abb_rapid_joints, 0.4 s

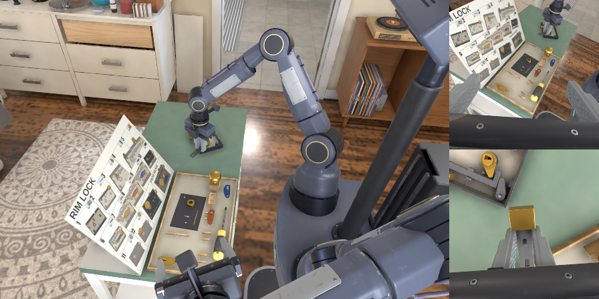R joints 26 35 13 96 -35 51 -52, 473 -341 76, 0 0 -100, -86 50 0, 19. L joints 15 -5 -17 100 40 88 81, 369 276 391, 32 -80 -50, -90 -43 11, 110. Torso joints 565. Base. Camera 290 564 948, 7 -72 -69, -99 -12 3
T_ROB_R: MoveAbsJ [25.7,34.9,13.2,95.6,-35.5,50.6,-52.0], vmax, fine, tool0;
T_ROB_R: g_MoveTo 19.1;
T_ROB_L: MoveAbsJ [15.3,-4.9,-16.9,99.6,40.3,88.4,80.9], vmax, fine, tool0;
T_ROB_L: g_MoveTo 110.0;
Set_torso [565.4];
Set_base [0.0,0.0,0.0];

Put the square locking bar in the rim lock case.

T_ROB_R: MoveAbsJ [44.6,39.2,22.7,81.7,-38.3,57.6,-112.6], vmax, fine, tool0;
T_ROB_R: g_MoveTo 0.0;
T_ROB_L: MoveAbsJ [15.3,-4.9,-16.9,99.6,40.3,88.3,80.9], vmax, fine, tool0;
Set_base [0.1,0.0,0.0];
